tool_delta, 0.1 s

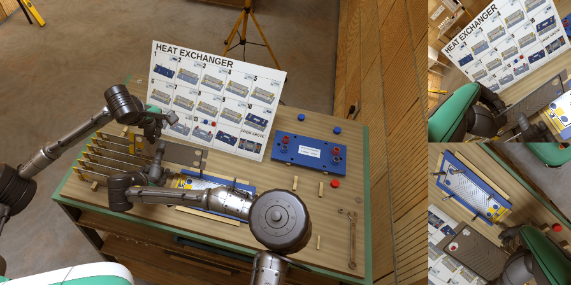R -111 728 471, 25 15 96, -3 99 -14, 89, tips 15 -5 125, 23 99 126, 7 99 125, -10 40 66, -21 39 59. L -141 699 520, -4 99 -14, -23 -15 -96, 0, tips 16 -40 123, 24 -52 125, 5 -51 125, -10 -42 56, -22 -42 51. Base. Camera 907, 3 81 59, 100 -4 0

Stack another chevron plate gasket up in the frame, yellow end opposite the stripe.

R501500503497499502500t500500500i500500500m500500500r500500500l500500500 L500500500500500500500t503468483i496515493m499516491r500500500l501501501 B500500500
